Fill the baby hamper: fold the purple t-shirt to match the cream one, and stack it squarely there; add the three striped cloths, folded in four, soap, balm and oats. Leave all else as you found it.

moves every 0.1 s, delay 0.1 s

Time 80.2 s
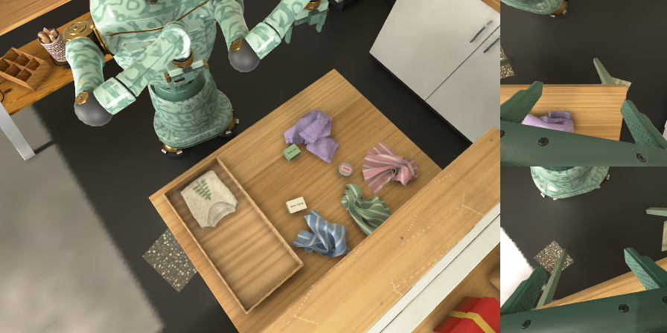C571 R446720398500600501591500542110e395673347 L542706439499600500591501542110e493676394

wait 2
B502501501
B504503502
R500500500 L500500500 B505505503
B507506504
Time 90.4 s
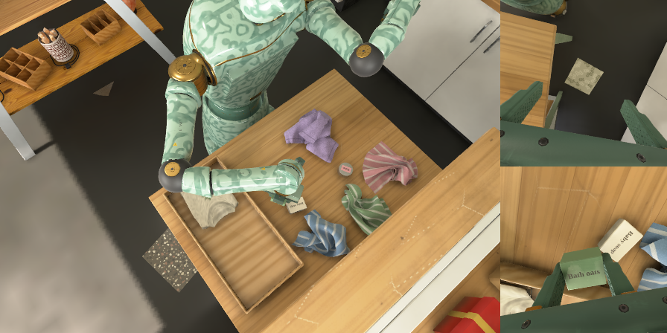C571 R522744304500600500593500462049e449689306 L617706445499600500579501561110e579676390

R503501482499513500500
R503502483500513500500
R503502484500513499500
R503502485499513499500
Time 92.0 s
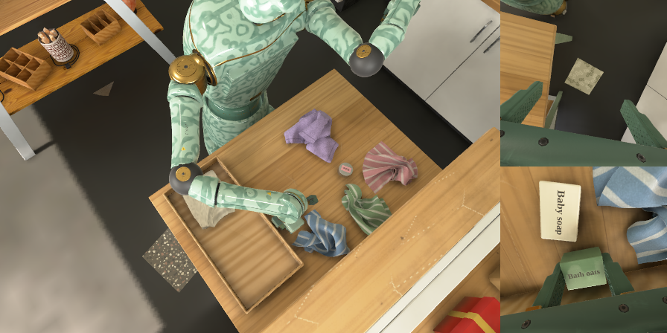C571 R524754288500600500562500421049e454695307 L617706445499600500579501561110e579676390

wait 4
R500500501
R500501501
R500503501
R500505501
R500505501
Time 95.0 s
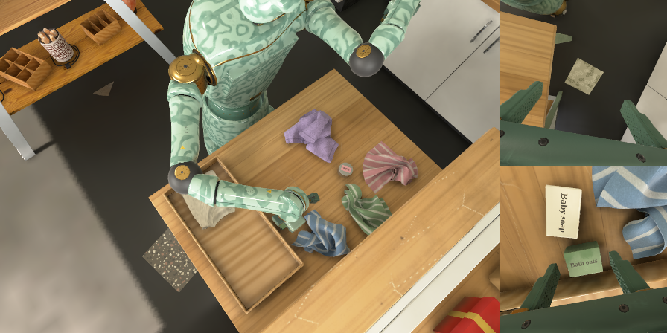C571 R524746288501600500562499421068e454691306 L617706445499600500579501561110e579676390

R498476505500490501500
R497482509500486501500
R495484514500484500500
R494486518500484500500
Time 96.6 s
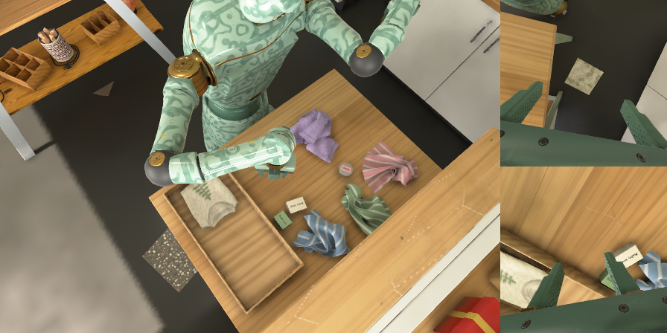C571 R515726320500600500600500494057e443678308 L617706445499600500579501561110e579676390

R494492523501485500500
R494492523501485501500
R493492522500486501497
R493493522500486500500
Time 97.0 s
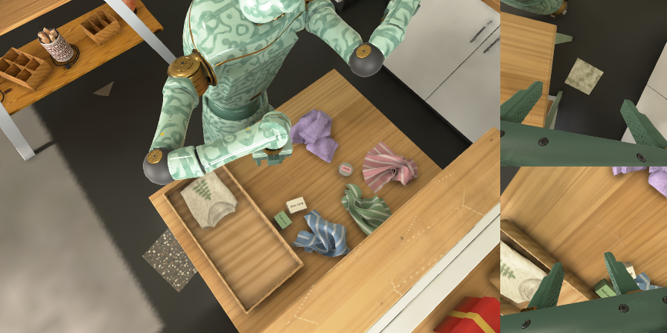C571 R512723330500600500599500516057e443676308 L617706445499600500579501561110e579676390

R494494521500486500500
R495494520500485500500
R495494519501485500497
R495495517501486500500
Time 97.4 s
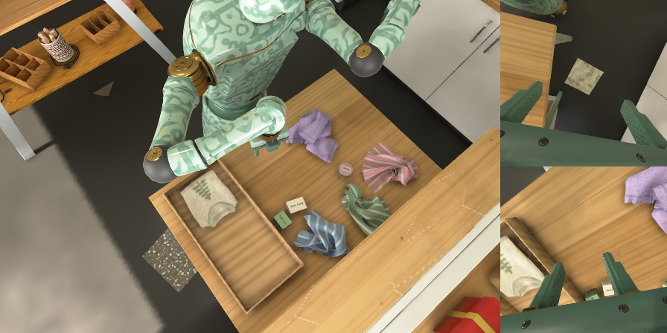C571 R510720338500600500593500537051e444674308 L617706445499600500579501561110e579676390

R496496514500486500500
R496496513500486500500
R497496511500486500500
R498498507500489500500
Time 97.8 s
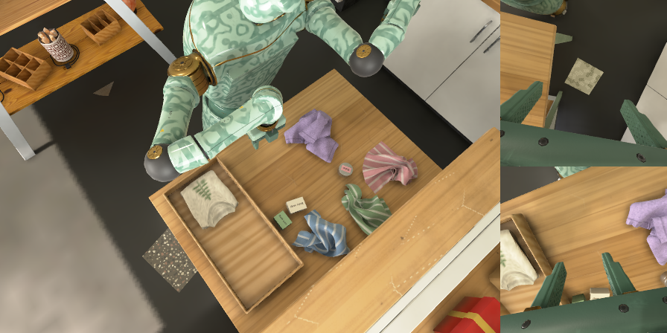C571 R508718344500600500583500556051e445672309 L617706445499600500579501561110e579676390

R499499503
hold
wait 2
L500498501
L500496504502501499500
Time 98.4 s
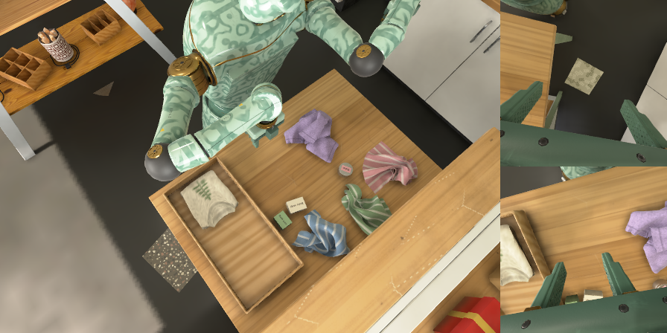C571 R508718346500600500579500562051e446671309 L617706445499600500579501561110e579676390

L499493507504501499500e502505500
L499489509506502498500e503507500
L499486511508503498500e504509500
L498482512511503498500e504511500
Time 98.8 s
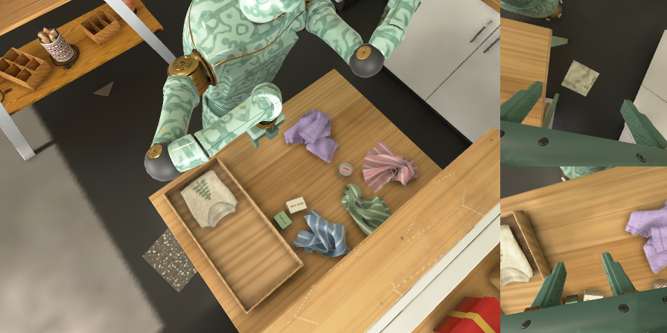C571 R508718346500600500579500561051e445671309 L617704447501600505580496559110e580678390

L497478513513504497500e505513501
L495474514515504497500e506515501
L493471513517504498500e507517502
L491468511519505498500e507519502
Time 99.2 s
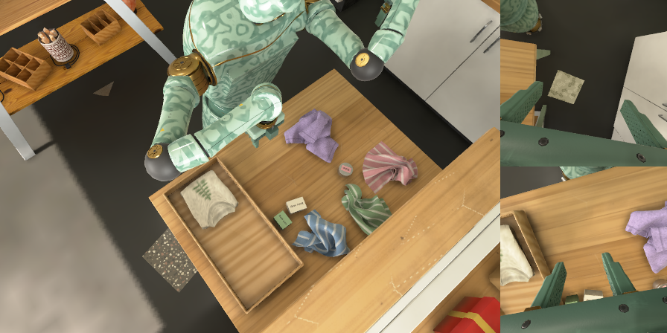C571 R508718346500600500579500561051e446671309 L616694453506597523583482553110e582683390

L488465508521505498500e507521503
L484463503523505499500e506523503
L480462497525504500500e506525504
L476463490527504501500e506527505
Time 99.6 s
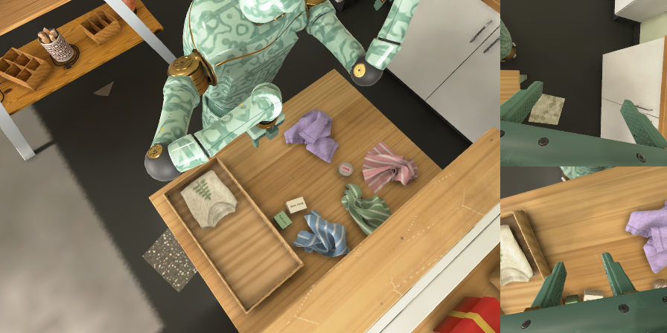C571 R508718346500600500579500561051e446671309 L611680456512586550586466538110e585691391

L473464484528503502500e506529507
L470468477529502502500e505530508
L466473470529501502500e504531509
L463480464530500503500e503532510
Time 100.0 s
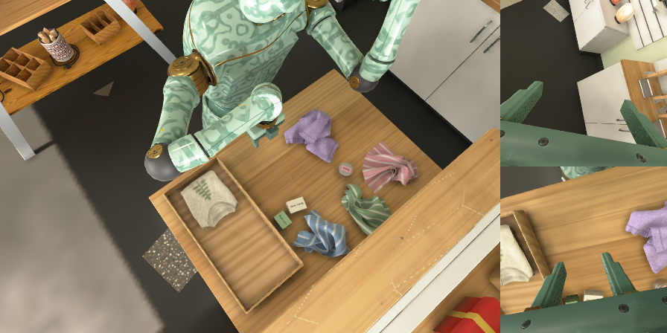C571 R508718346500600500579500561051e446671309 L600664449515559580588455517110e587703394

L461488459530499503500e502533512
L459498456530498502500e501534514
L456507456529497501500e501532515
L450513459526492501500e505526516
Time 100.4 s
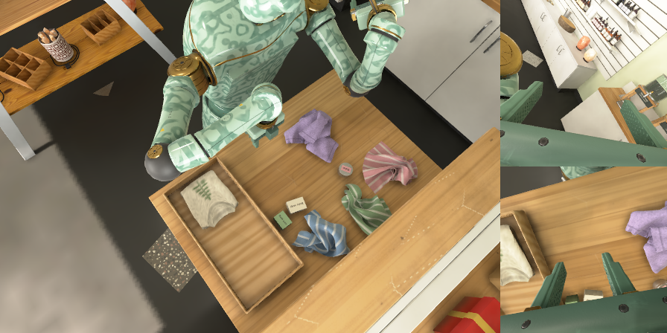C571 R508718346500600500579500561051e446671309 L584659432514519597589455496110e588717398

L436518468518482498500e515509517
L418528482503470493500e527486515
L411544494482464489500e535465513
L423564496465467487500e535453512
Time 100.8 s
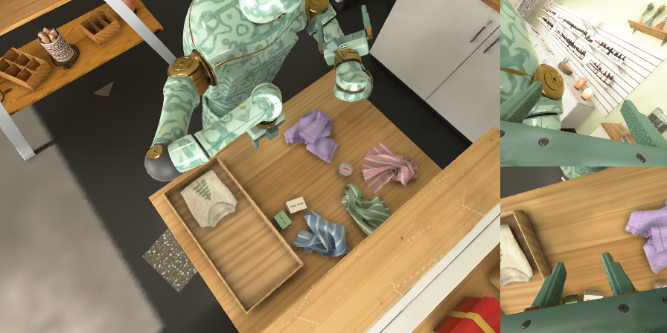C571 R508718345500600500579500561051e446671309 L557666418490493599588452505110e593721405

L447576488456475487500e532449514
L472579478452484487500e528450517
L495574469452492487500e524452519
L513564465454499487500e520456521
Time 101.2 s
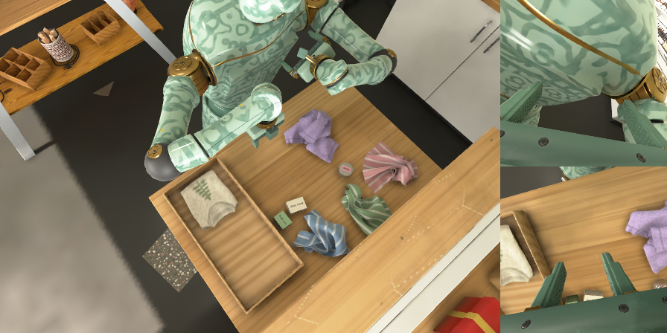C571 R508718345500600500579500561051e445671309 L532696413460548578568459561110e606702410

L525551463457505487500e516461521
L532538464462508486500e513465521
L534527467468510486500e510469520
L533518470473511487500e507474518
